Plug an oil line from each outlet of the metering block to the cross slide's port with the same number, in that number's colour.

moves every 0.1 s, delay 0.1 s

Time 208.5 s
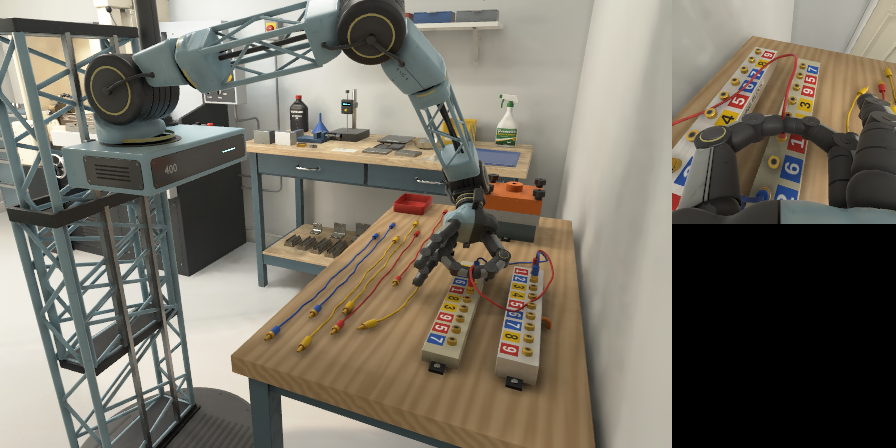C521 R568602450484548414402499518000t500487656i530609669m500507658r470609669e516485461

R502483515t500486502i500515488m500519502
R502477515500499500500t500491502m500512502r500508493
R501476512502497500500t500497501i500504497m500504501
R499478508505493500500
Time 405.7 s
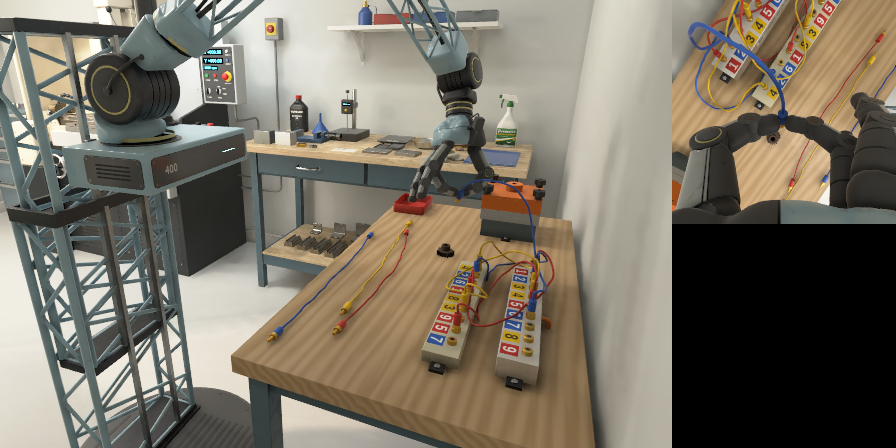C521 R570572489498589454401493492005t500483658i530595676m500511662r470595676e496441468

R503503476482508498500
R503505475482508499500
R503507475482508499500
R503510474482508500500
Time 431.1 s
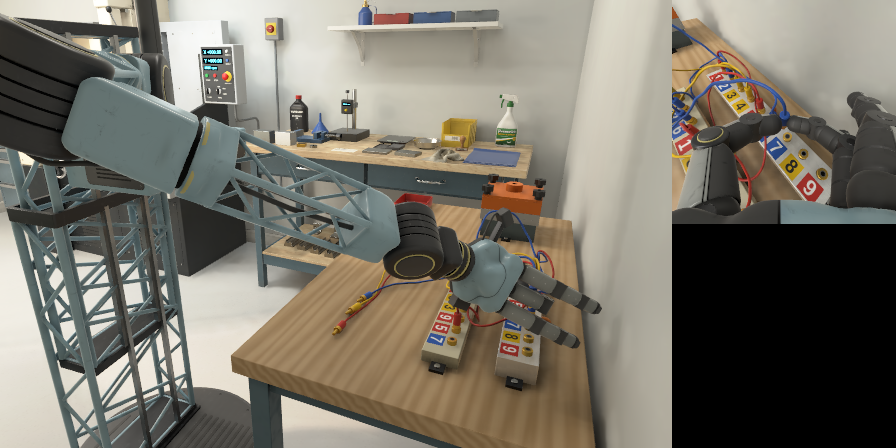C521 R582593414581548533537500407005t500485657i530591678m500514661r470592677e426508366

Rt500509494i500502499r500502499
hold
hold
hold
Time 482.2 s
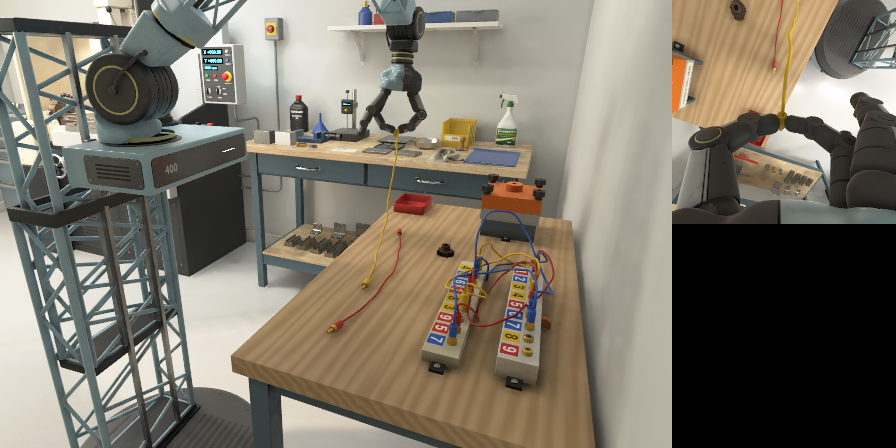C521 R541544563496598483400495499005t500483658i530595676m500511661r470594676e485426489

R492460500484488497500
R492457501485489496500
R493456501485489496500
R492457499486489496500
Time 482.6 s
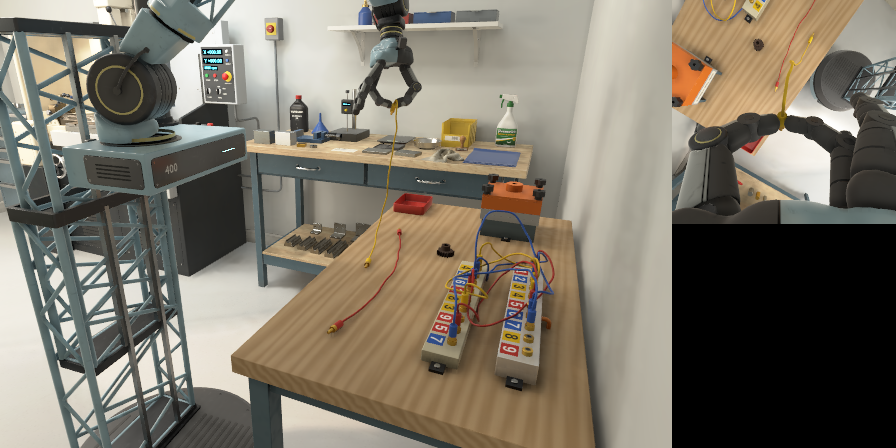C521 R538527563505593463402499483005t500483658i530595676m500511661r470594676e477419498

R493459499488490496500
R494464499490492496500
R495470498492494497500
R496478498494495498500
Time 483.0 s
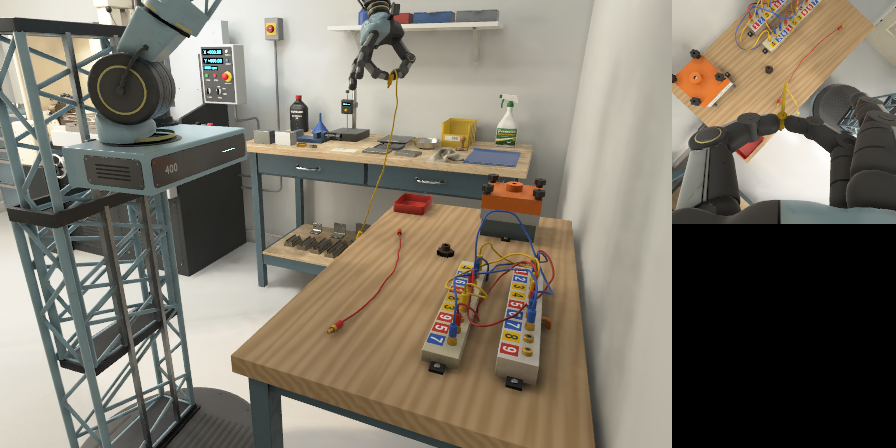C521 R535510562516585450405500469005t500483658i530595676m500511661r470594676e469414502

R497484498496496499500t500518488i500499500m500474482
R498491499t500518487m500473481
R499497500499500500500t500519487m500472480
Rt500518488m500474482r500499501
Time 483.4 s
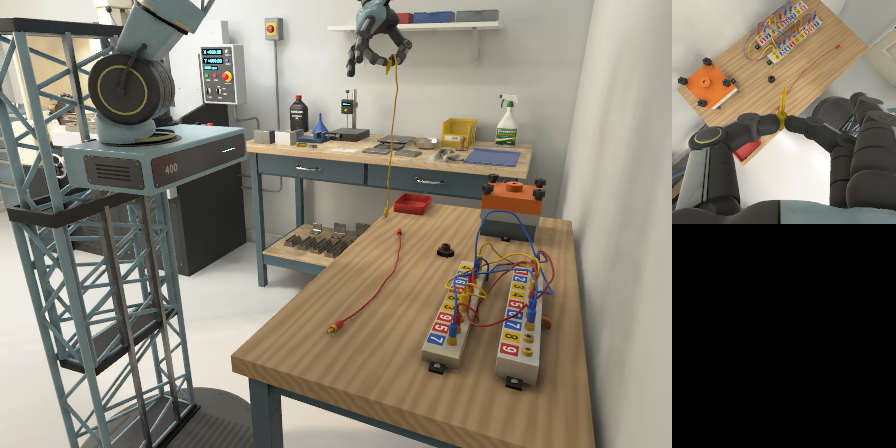C521 R534504561520582447406500465005t500483658i530594677m500511661r470594676e466412502

Rt500515490i500497501m500479486r500497502
Rt500512492i500495502m500484490r500494503
Rt500510493i500498501m500486492r500497501
Ri500501500r500500499
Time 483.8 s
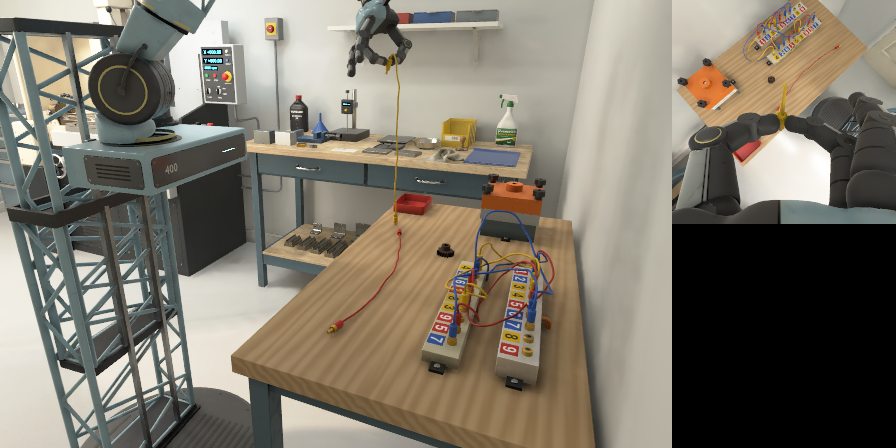C521 R534504562520582447406500465005t500483658i530591678m500511661r470591678e466412502

Ri500503499r500503499e492496506
Re487493511
Rt500511493i500502499m500485491r500503499e486492511
Rt500510494m500486492e488494510
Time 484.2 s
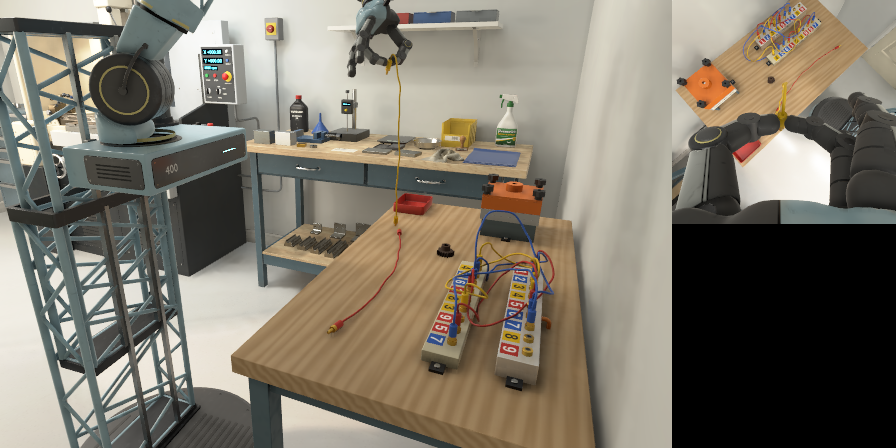C521 R534504562520582446406500465005t500483658i530593677m500511662r470593677e462410506

Re488495510
Re488495510
Re488495510
Re489496510
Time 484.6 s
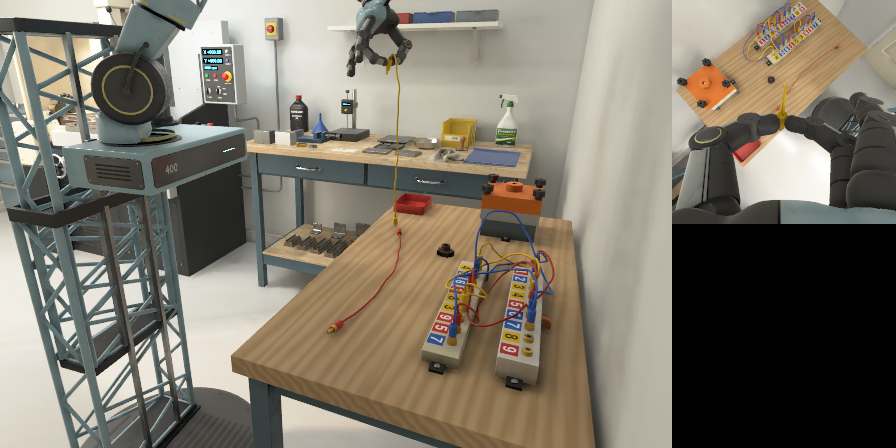C521 R534504562520582446406500465005t500483658i530594676m500511662r470594676e457408510

Re489496509
Re490496509
Re490497509
R500500499500500499500e490497509
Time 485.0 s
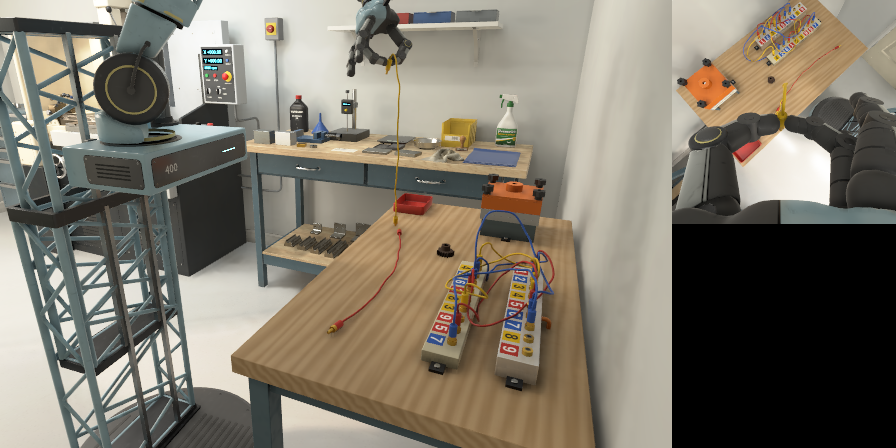C521 R534504562520582446406500465005t500483658i530594676m500511662r470594676e453406514

Re490497509
R499498500e491497508
R498491499498498499500e490497504
R496483497497495499500e488495499
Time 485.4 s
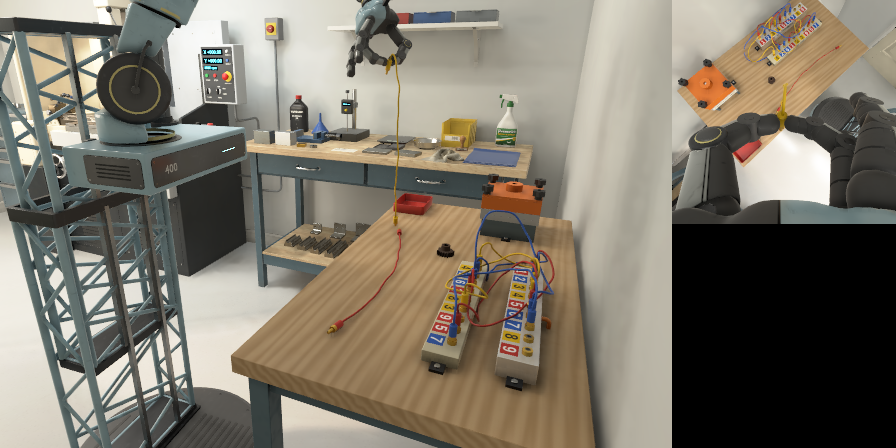C521 R534503561521582446406500465005t500483658i530594676m500511662r470594676e448405517

R493476495496492498500
R490472491495490497500
R486474486495487497500
R483478482495485498500
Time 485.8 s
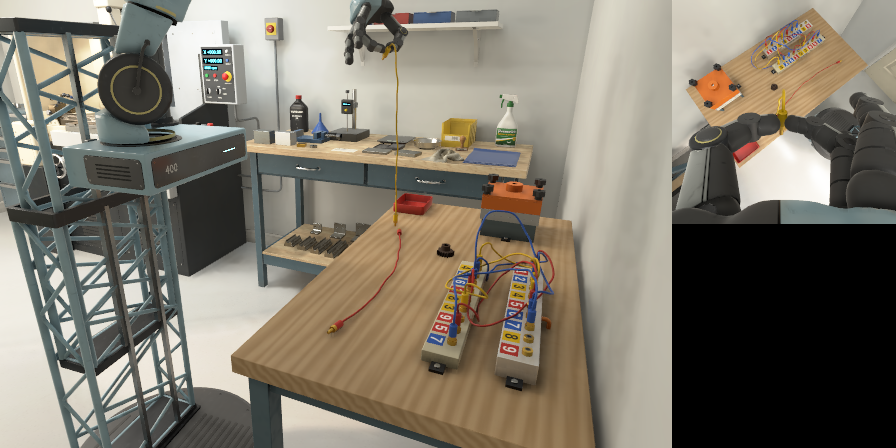C521 R531493559530577444412501453000t500486656i530594676m500506659r470594676e438400512

R481485476496483498500t500507498m500488493
R481491473497482498500t500508497m500485491
R484496477498486499500t500511495m500482488
R491498488t500513493m500479485
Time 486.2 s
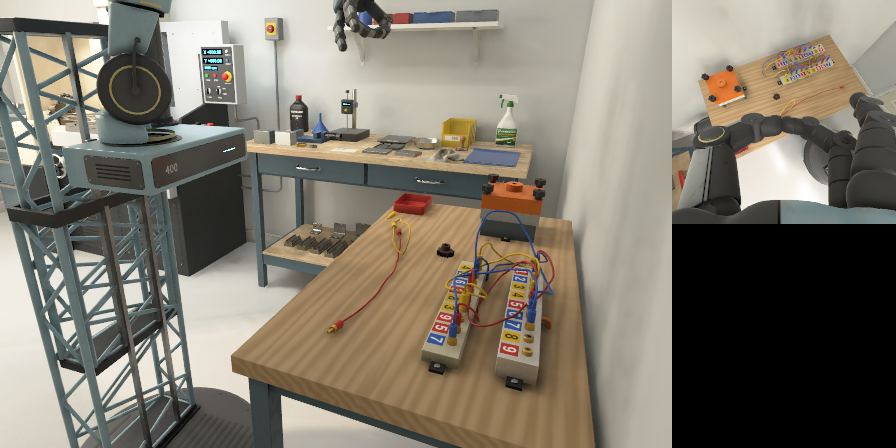C521 R523487548547573450427500432000t500488656i530594676m500505659r470594676e419393502

R499500498500499500500t500514492m500477483
Rt500515491m500475481
Rt500512492i500495502m500479484r500495502
R499499499500500500500t500508495i500491503m500484489r500491503
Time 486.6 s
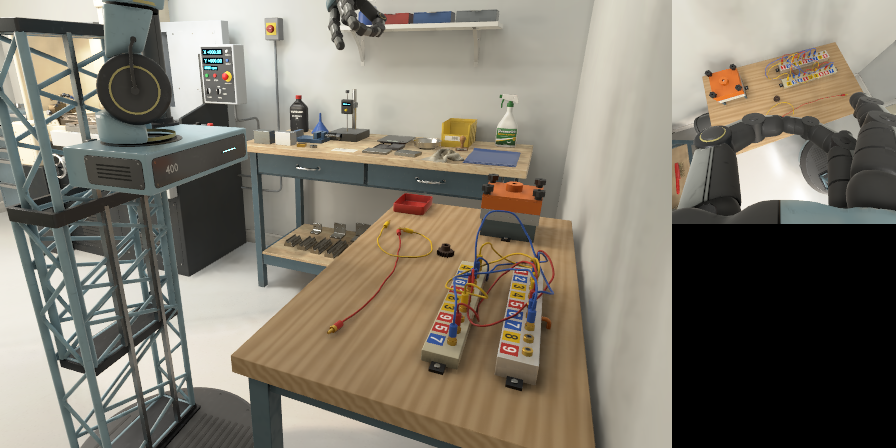C521 R522487547548573451429500430000t500489656i530594676m500505659r470594676e417393501

Rt500504497i500491503m500490493r500491503
Rt500500499i500491503m500495496r500491503
Rt500497501i500493502m500502500r500493502
Rt500497501i500508497m500502500r500508498
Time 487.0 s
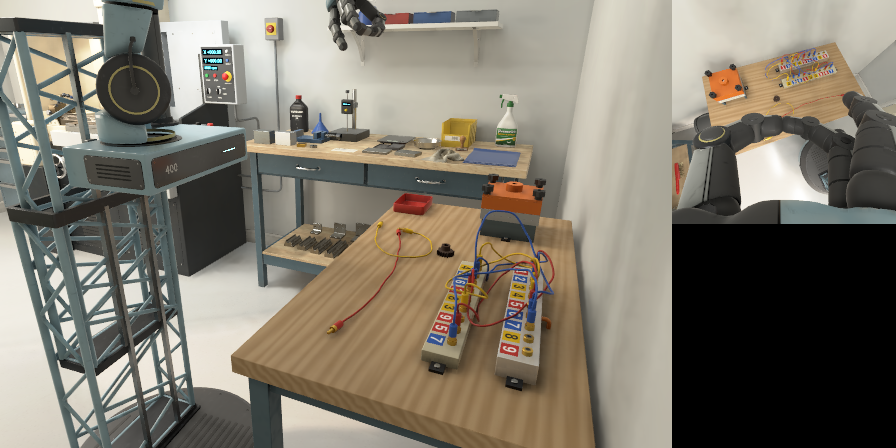C521 R522487547548573451429500430000t500487656i530585680m500505659r470585679e417393501

Ri500517493r500517494
Ri500521491r500521491
Rt500506497i500517492m500489493r500517491
Rt500513492i500509496m500479485r500508495
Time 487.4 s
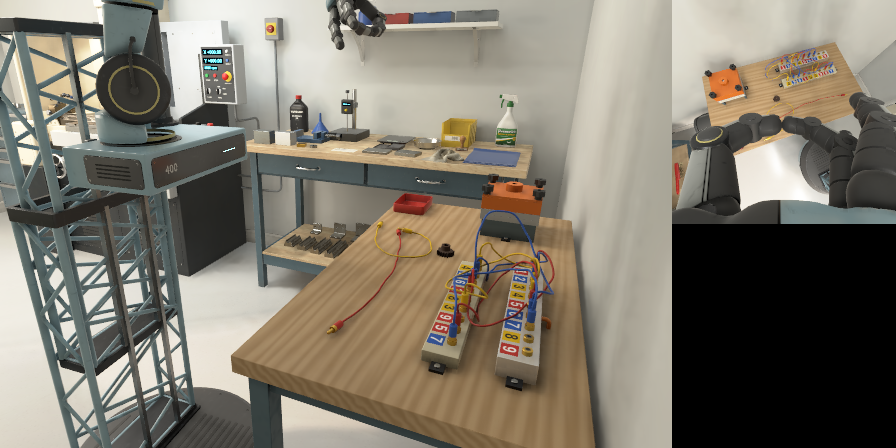C521 R522487547548573451429500430000t500485656i530600673m500507659r470600674e417393501

Rt500516490i500500501m500477482r500499500
Rt500511493i500492504m500483488r500492504
Rt500506496m500489492r500491504
Rt500502498i500491504m500494496r500491504
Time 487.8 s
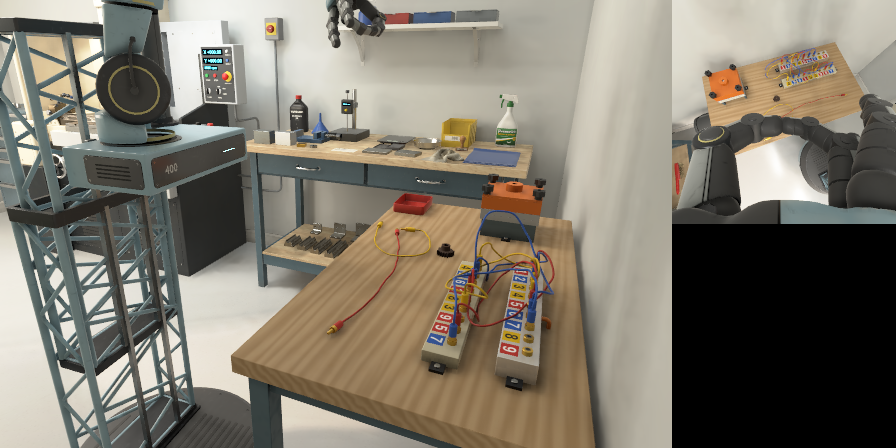C521 R522487547548573451429500430000t500488655i530603673m500504657r470602672e417393501

Rt500498500i500491504m500500499r500491504
Rt500496501i500491504m500505502r500493503
Ri500501500r500502500
Ri500510495r500510496
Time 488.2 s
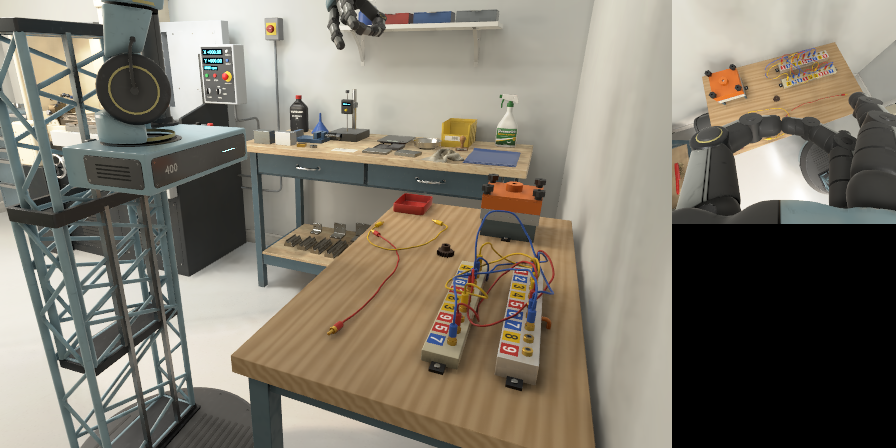C521 R522487547548573451429500430000t500484656i530591678m500507658r470591677e417393501

Rt500505498i500515493m500492496r500515493
Rt500499502i500530480m500502502r500529481
Rt500501502i500525483m500502502
Rt500501502
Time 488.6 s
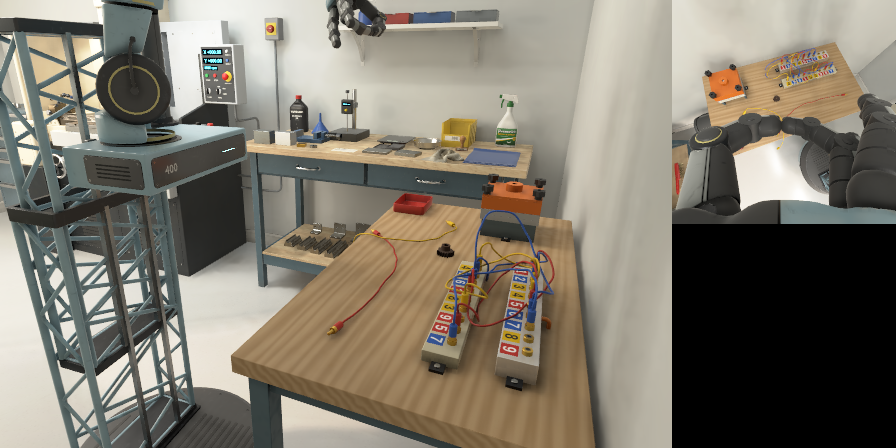C521 R522487547548573451429500430000t500485656i530607670m500506658r470607670e417393501

Rt500502501m500501501
Rt500503500m500499500
Rt500504500r500501499
hold
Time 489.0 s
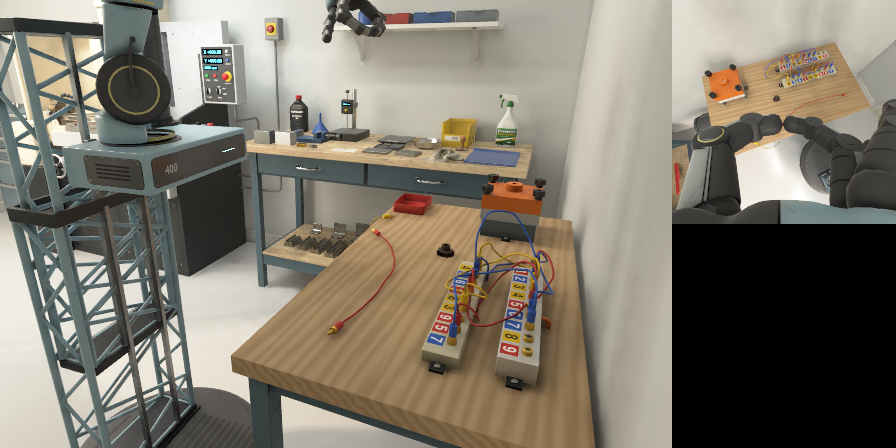C521 R522487547548573451429500430000t500486657i530624657m500509660r470624657e417393501

Rt500501500
Rt500505496i500496503m500489493r500496503
Rt500504497i500493506m500490495r500493506
Rt500500499i500493506m500497498r500492506
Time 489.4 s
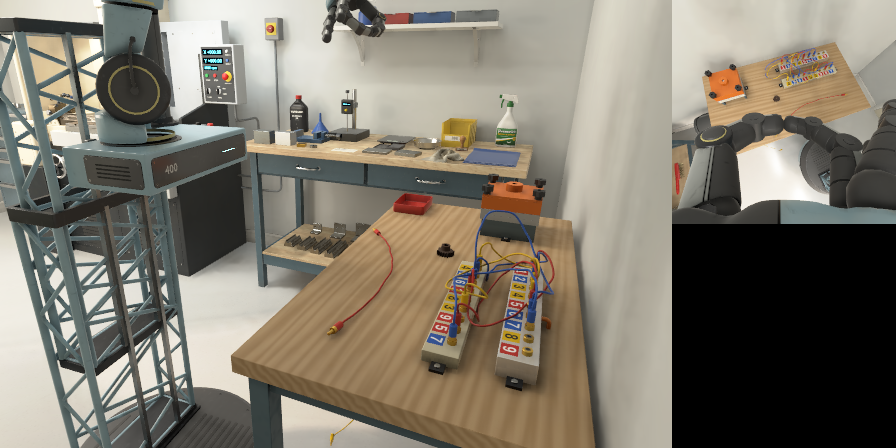C521 R522487547548573451429500430000t500489657i530622659m500507659r470623658e417393501

Rt500499500i500492506m500499500r500492506
Ri500492506r500492505
Ri500493505r500495504
Ri500494504m500499499
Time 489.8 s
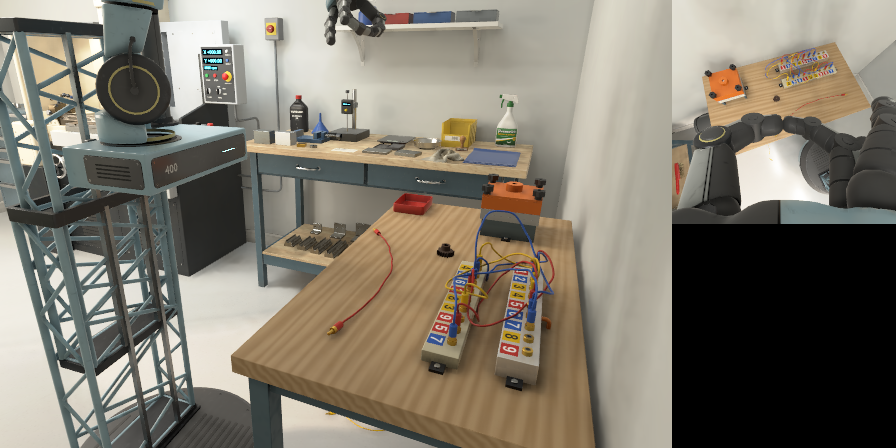C521 R522487547548573451429500430000t500487657i530613666m500507660r470613665e417393501

Ri500497502r500498502
Ri500499500r500498502
hold
Ri500501499
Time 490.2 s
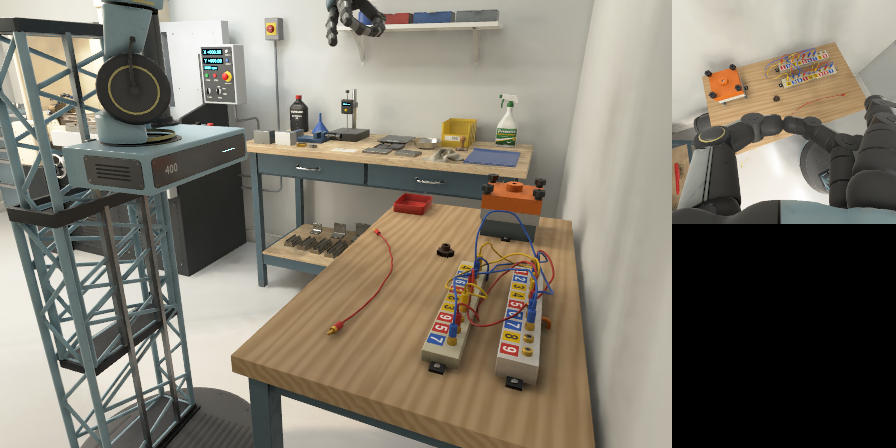C521 R522487547548573451429500430000t500487657i530609669m500508659r470611668e417393501

hold
Rm500498499
Rt500501500
hold
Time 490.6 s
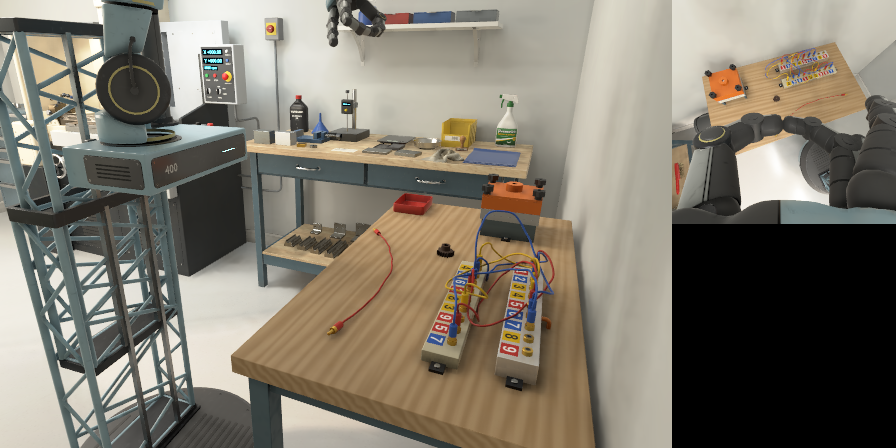C521 R522487547548573451429500430000t500487657i530610668m500508659r470610668e417393501

Rt500502500
hold
hold
hold
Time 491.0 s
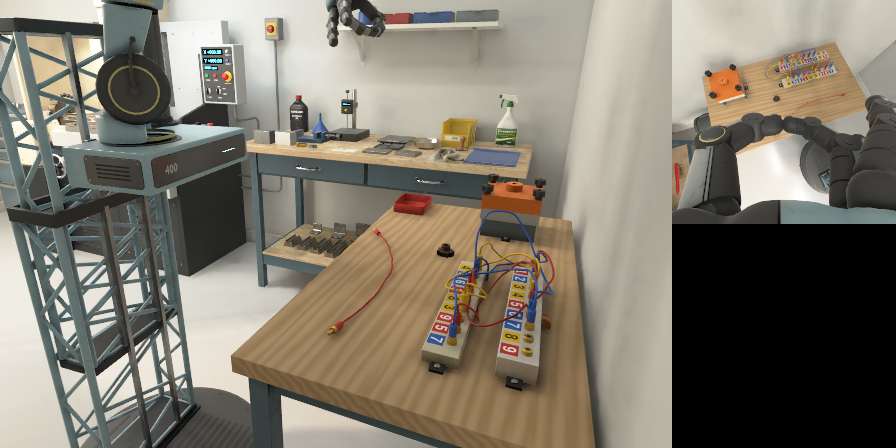C521 R522487547548573451429500430000t500488657i530610668m500508659r470610668e417393501

hold
R496506504
R491512509t500499500i500503499m500500499r500502498
R487518513t500493500i500509494m500507500r500508494
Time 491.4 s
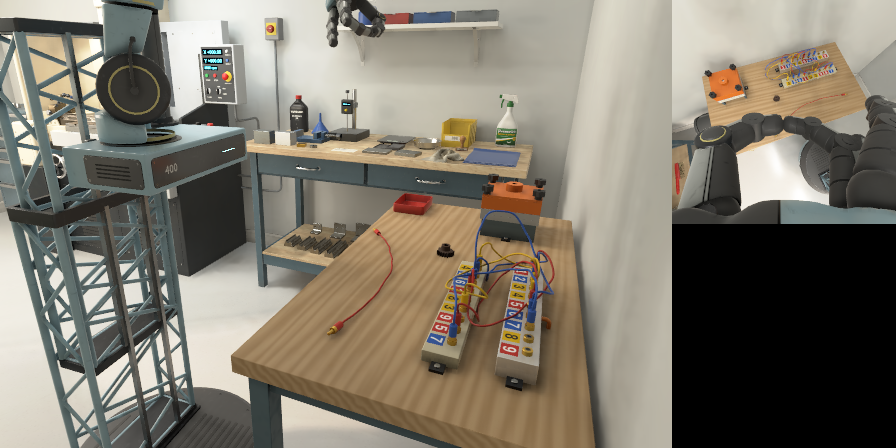C521 R521489548548573451429500430000t500488657i530610668m500508660r470610668e418393502

R484521516501499501500t500488502i500512491m500514500r500513490
R481527518t500488501i500511491m500514501r500512490
R478532521501499501500t500492500r500508493
R477537524501499501500r500504497
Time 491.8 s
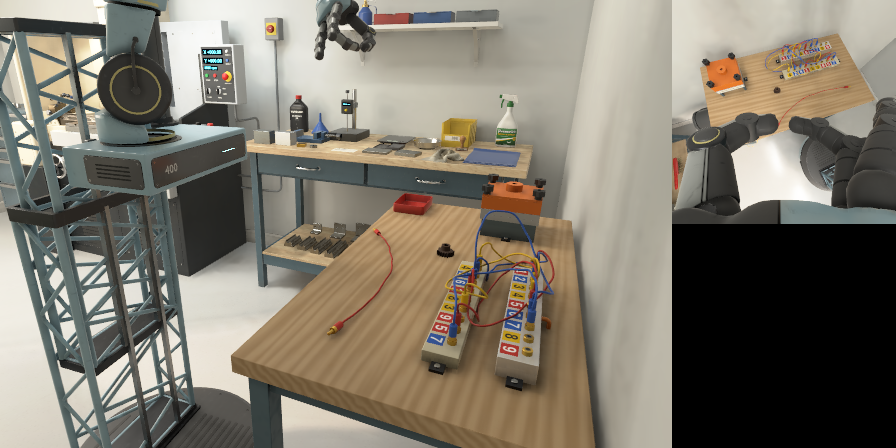C521 R514499555548574452430500429020t500477659i530623659m500520660r470622659e422394506

R476539524502498502500
R477540524502498502500t500499500
R477541523502498502500
R478542522502499502500
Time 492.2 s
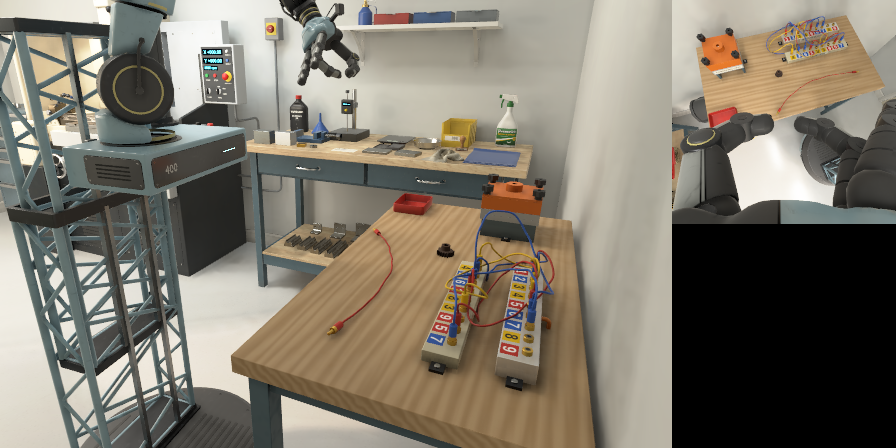C521 R505514565548575455431500428025t500475658i530624657m500523660r470625656e428397511

R478543521502498503500
R479544520502498503500
R480544520502498502500
R481545520502498502500
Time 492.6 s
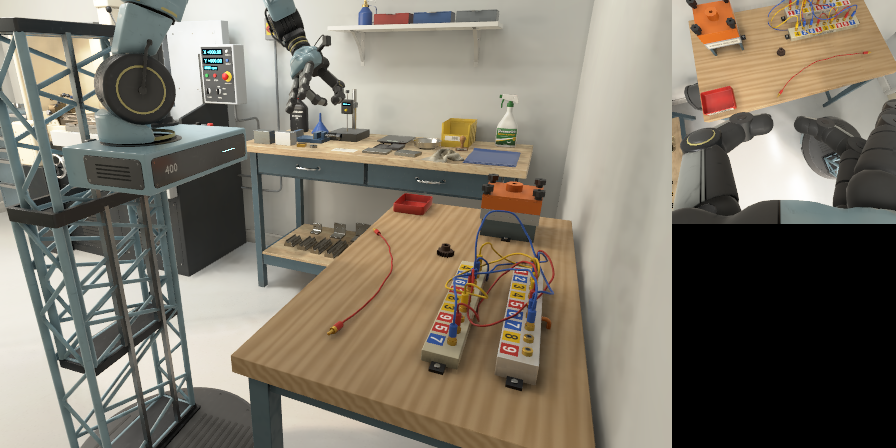C521 R494536575546578458433500426025t500474658i530624657m500523660r470625657e440404525

R482545518503498502500
R482546517503498502500
R483546516502498502500e516522532
R485545515
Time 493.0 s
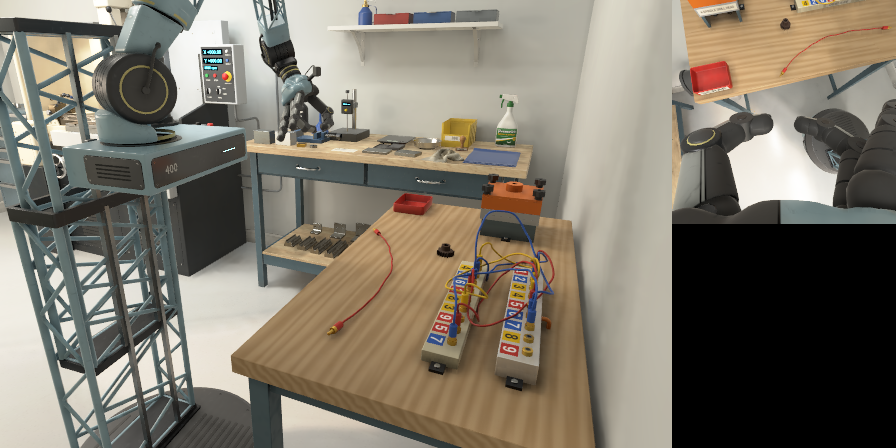C521 R487553583546580461435500424025t500474658i530624657m500523660r470625657e446410535

R486542513501499502500
R488537511502499502500
R491531509
R493525507501499501500
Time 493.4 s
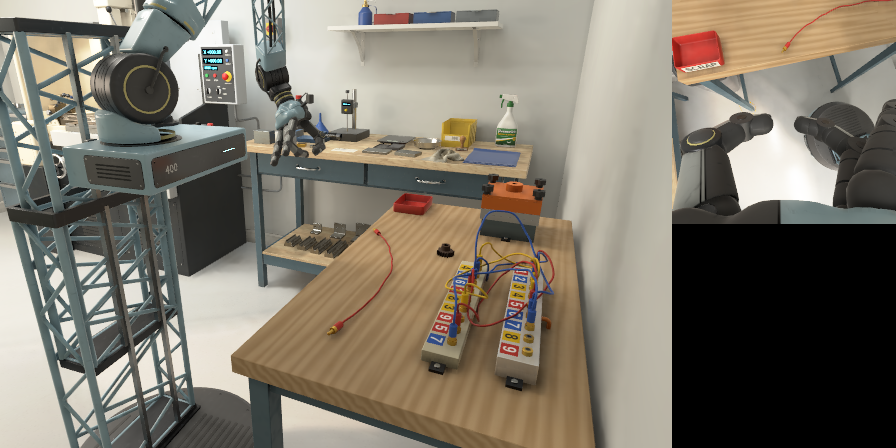C521 R480573589544581463436500424025t500474658i530624657m500523660r470625657e453423551

R494519505
R497510502
hold
hold
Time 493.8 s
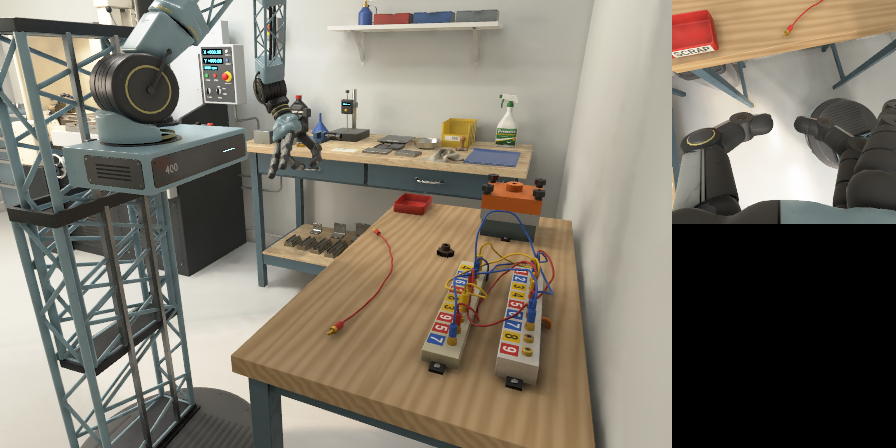C521 R479580591544582463436500423025t500474658i530624657m500523660r470625657e455427554

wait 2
R500500499
hold
R501500499 B500500501
B500500502
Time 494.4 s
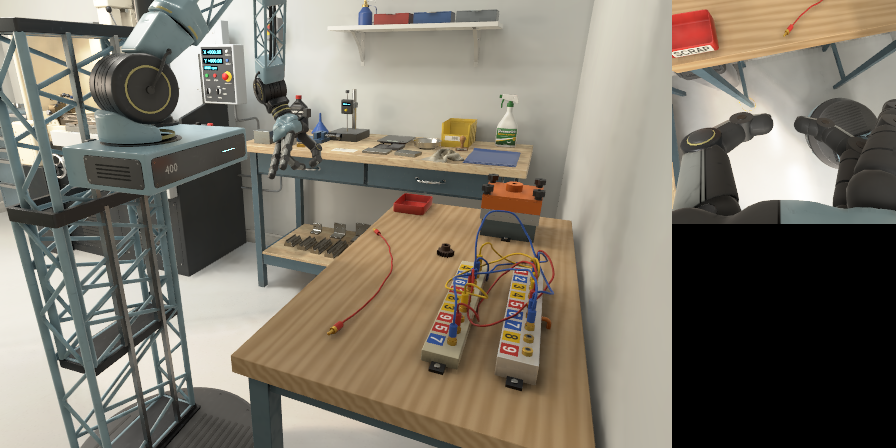C521 R479580591544582463436500423025t500474658i530624657m500523660r470625657e455426554

B500500503
R500499499 B500500503
R501500498 B500500503
R502500498500501500500 B500500504
